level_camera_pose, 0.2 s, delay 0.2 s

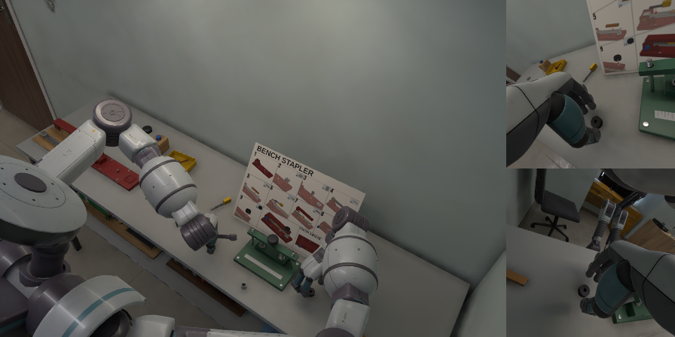R 207 1204 682, -2 100 -1, -87 -2 -50, 47, tips 21 24 153, 33 91 154, 9 91 154. L -128 1205 845, 1 100 1, 8 1 -100, 42, tips 21 -27 153, 34 -89 154, 9 -89 155. Base. Camera 1250, 1 71 71, 100 -1 0
R552801421498600499413498450047t500500500i500500500m500500500 L468801461501600501508501400042t500500500i500500500m500500500 B500500500

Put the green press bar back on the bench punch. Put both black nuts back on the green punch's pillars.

R552802420498600499413498450044t500503500i500498500m500498500 L468802462500600501508501400039t500497500i500502500m500503500
